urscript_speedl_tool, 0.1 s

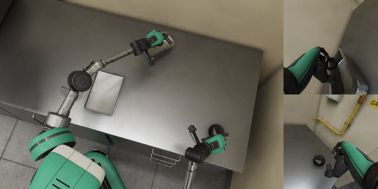R 330 1298 236, 13 93 33, 95 -21 23, 25, tips 16 19 107, 16 74 108, 6 44 74, -10 40 66, -21 39 60. L 94 1395 788, 14 90 41, -82 34 -46, 27, tips 15 -18 108, 16 -76 110, 6 -45 62, -11 -43 56, -22 -42 51. Camera 1481, 0 95 32, 100 0 0

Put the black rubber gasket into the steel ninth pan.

speedl(in_tool([0.000, 0.000, 0.000, 0.00, 0.00, 0.00]), a=5) # right
rq_move(189) # right
set_thumb([0.000, 0.000, 0.000]) # right
set_index([0.000, 0.000, 0.000]) # right
set_middle([0.000, 0.000, 0.000]) # right
set_ring([0.000, 0.000, 0.000]) # right
set_little([0.000, 0.000, 0.000]) # right
speedl(in_tool([0.001, 0.001, 0.004, 0.00, 0.00, 0.00]), a=5) # left
rq_move(187) # left
set_thumb([0.000, 0.000, 0.000]) # left
set_index([0.000, 0.000, 0.000]) # left
set_middle([0.000, 0.000, 0.000]) # left
set_ring([0.000, 0.000, 0.000]) # left
set_little([0.000, 0.000, 0.000]) # left
